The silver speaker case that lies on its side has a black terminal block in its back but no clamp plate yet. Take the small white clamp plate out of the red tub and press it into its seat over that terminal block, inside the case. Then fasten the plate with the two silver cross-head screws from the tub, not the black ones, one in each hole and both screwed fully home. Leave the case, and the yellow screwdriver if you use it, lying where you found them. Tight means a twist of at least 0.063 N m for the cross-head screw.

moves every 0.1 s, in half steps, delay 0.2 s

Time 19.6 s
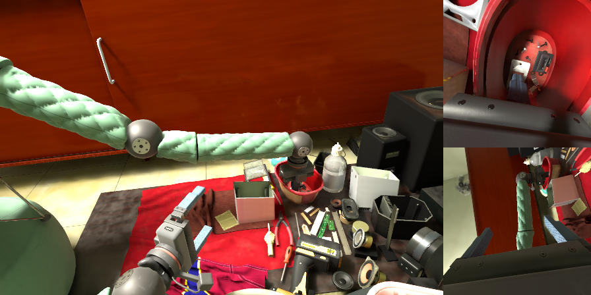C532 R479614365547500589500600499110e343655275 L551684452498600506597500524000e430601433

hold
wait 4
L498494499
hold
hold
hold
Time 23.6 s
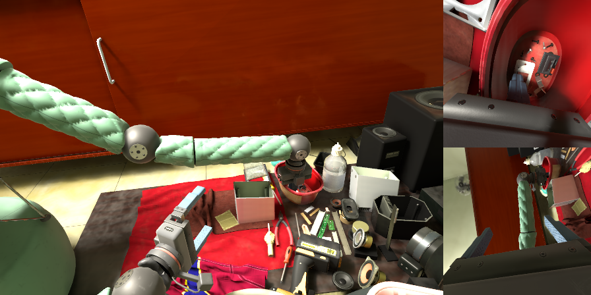C532 R479614365547500589500600500110e343655275 L549686451498600508597500524000e427605432

L506494502
hold
L500498500
L499502502
L497504501
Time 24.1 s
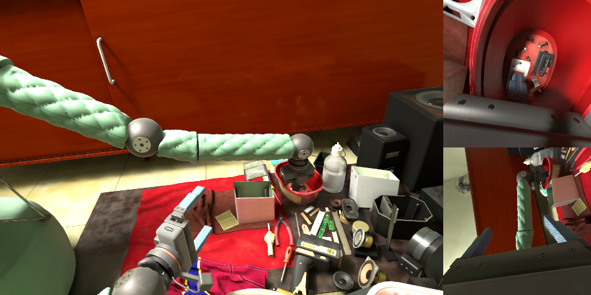C532 R479614366547500589500600499110e343655275 L551686452498600508597500524000e430600433

L496504500
hold
hold
hold
L497496501491500496500
L497496501485502496500
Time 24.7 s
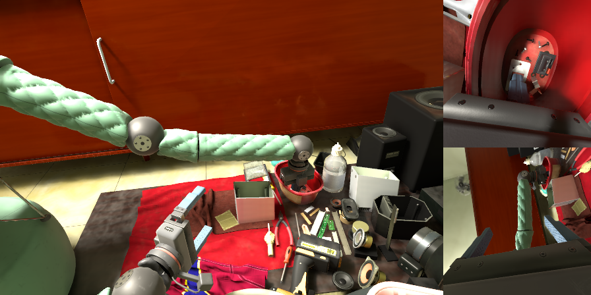C532 R480614365547500589500600499110e343655275 L551687452498600508597500524000e431599433

L497498501488500497500
hold
L497496501
L497498501
L498500499
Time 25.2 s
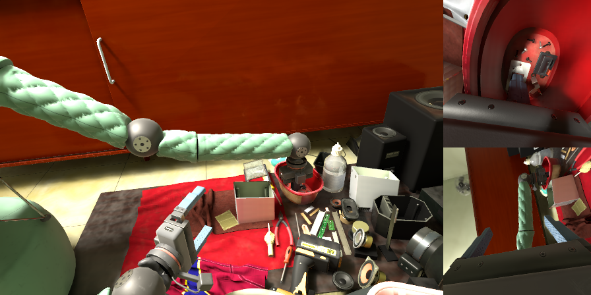C532 R480614365547500589500600499110e343655275 L551687452500600500597500524000e430600434

L498500499
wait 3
L497498501
L498496499
L498494499
hold
L502494501
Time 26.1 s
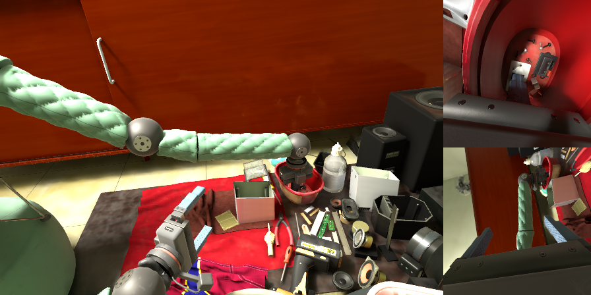C532 R480614365547500589500600499110e343655275 L551687452500600500597500524000e430600435

L504496502
L506494502
hold
L500496500
hold
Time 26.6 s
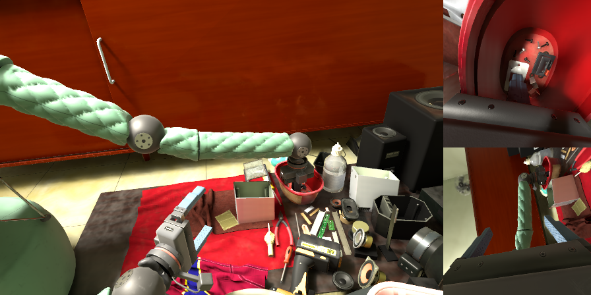C532 R480614365547500589500600499110e343655275 L552687452500600500597500524000e432598435

L499494502
hold
hold
L496496498
hold
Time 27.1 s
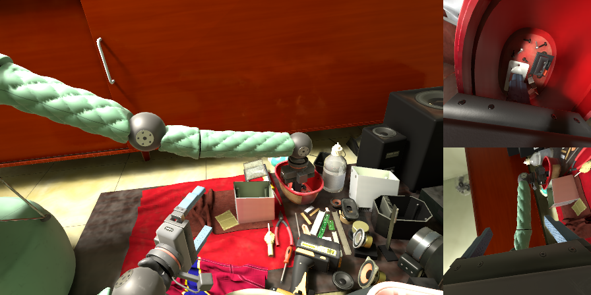C532 R479614365547500589500600499110e343655275 L552687453500600500597500524000e432596436

L498496499
L500494500
hold
hold
L496492500
L494486499500500500513
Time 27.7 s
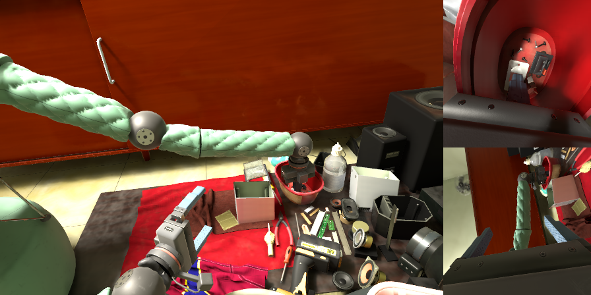C532 R479614365547500589500600499110e343655275 L553687452500600500597500524000e433595436

L488488497
L485492496
L480498496
L482496497
hold
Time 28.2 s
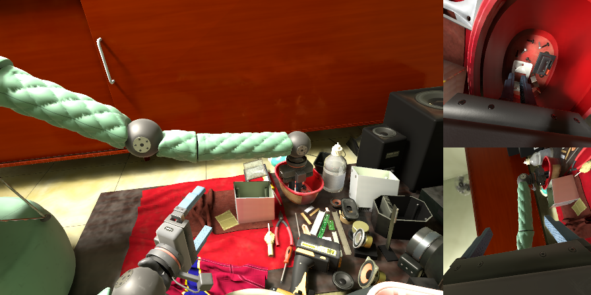C532 R479614365547500589500600499110e343655275 L550686452500600500597500524013e430601434

L496496498
L498500499
L498504499
L500504500
L498504499
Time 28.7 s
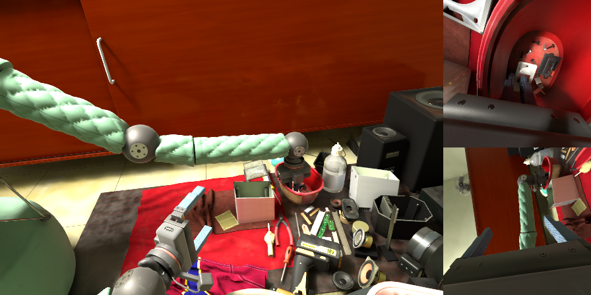C532 R480614365547500589500600499110e343655275 L549686451500600500597500524013e427605433

hold
hold
hold
L497496501500500500496
hold
hold
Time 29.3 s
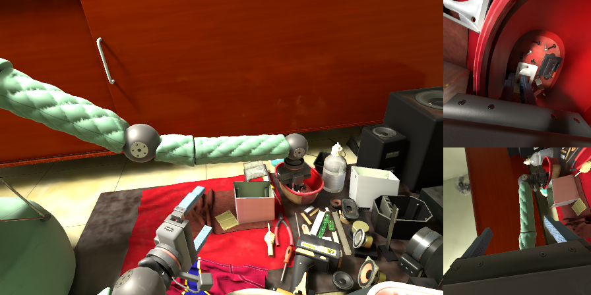C532 R479614365547500589500600499110e343655275 L549687451500600500597500524013e427604433

L500496500500500500497
hold
hold
hold
hold
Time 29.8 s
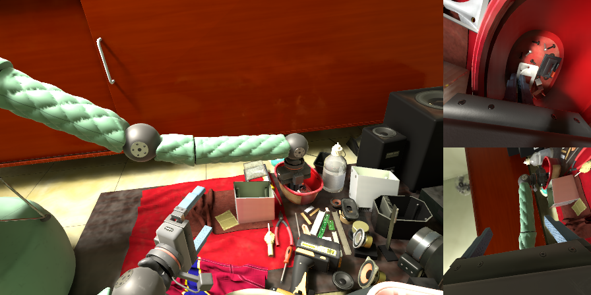C532 R479614365547500589500600499110e343655275 L549687452500600500597500524006e427604433

R498494499 L498494499
R498486499e501490503 L498486499e505484504
R500476500e501478503 L498474499e505470504
R499464502e501464503 L499462502e507454503
R499454502e502458501 L498454499e506450502
R498446499e504458500 L498446499e504452502
R498446499e504458500 L498446499e504454502
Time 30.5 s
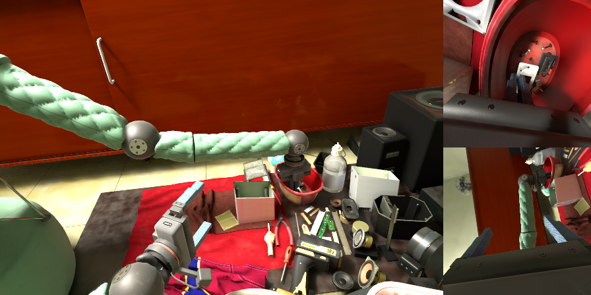C532 R479609366546500589500600500110e343651275 L549683452500600500597500524006e427601433

R500452500e504458502 L498452499e506450502
R500458500e502458501 L498458499e507448503
R500456500e502458501 L497454501e507448503
R498458499e499460502 L500456500e507448503
R497460501e499460502 L498460499e509448504
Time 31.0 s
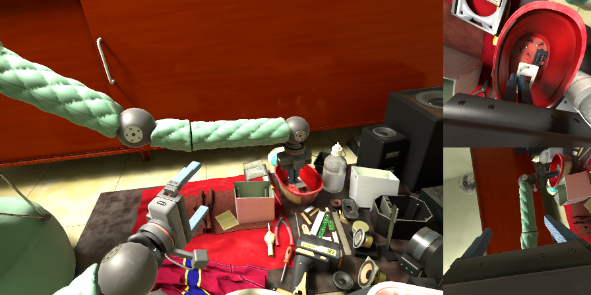C532 R480596365546500589500600499110e344640275 L549670451500600500597500524006e426590433

R499458502e502458501 L498456499e507448503
R500454500e504458502 L497452501e507448503
R498454499e504458502 L500452500e507448503
R498458499e501460503 L498458499e509446504
R500460500e501460503 L498460499e509446504
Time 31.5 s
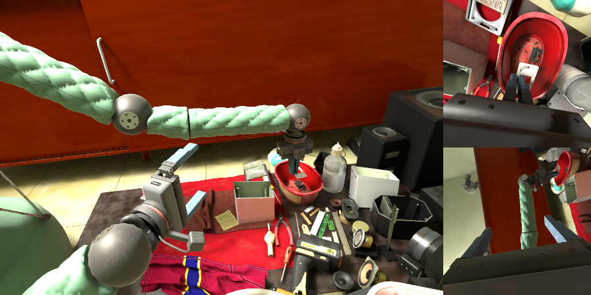C532 R479586366546500589500600499110e344629275 L549659452500600500597500524006e426579433

R500456500e504458502 L497456501e507448503
R499454502e504458502 L497454501e507446503
R497456501e502458501 L498456499e509444504
R498458499e502458501 L498456499e509446504
R498460499e501460503 L500458500e511444505
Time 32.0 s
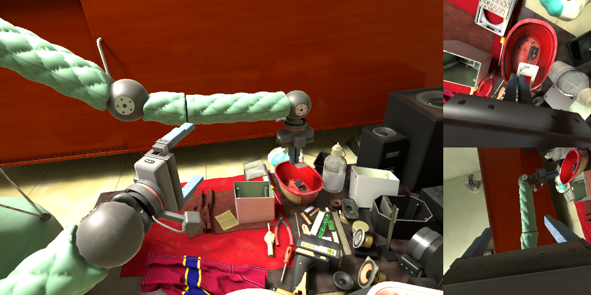C532 R479575366546500589500600499110e344618275 L549648452500600500597500524006e426568433

R500468500e498460504 L498466499e513442506
R500480500e498472504 L498478499e513454506
L497490501e511474505
Le509488504
hold
